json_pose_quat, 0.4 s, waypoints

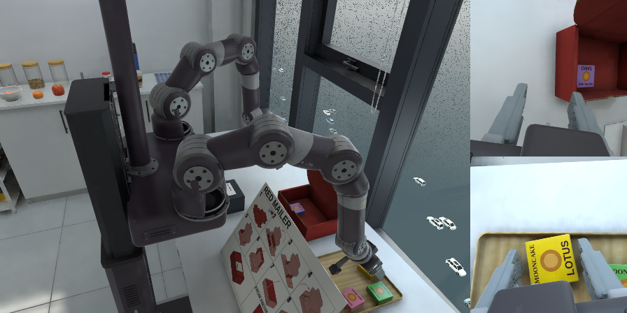R 566 -278 27, 59 9 -80, 17 -99 1, 68. L 462 197 134, 34 -43 -84, -15 -90 40, 50. Base. Camera -59 -753 838, 29 80 -53, 94 -33 1
{"right": {"position": [0.566, -0.278, 0.027], "rotation": [0.020, -0.946, -0.083, -0.312], "gripper": 0.068}, "left": {"position": [0.462, 0.197, 0.134], "rotation": [0.215, 0.958, -0.038, 0.185], "gripper": 0.050}, "base": [0.000, 0.000, 0.000]}

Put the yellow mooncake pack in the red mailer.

{"right": {"position": [0.567, -0.279, 0.027], "gripper": 0.040}, "left": {"position": [0.463, 0.197, 0.134]}}
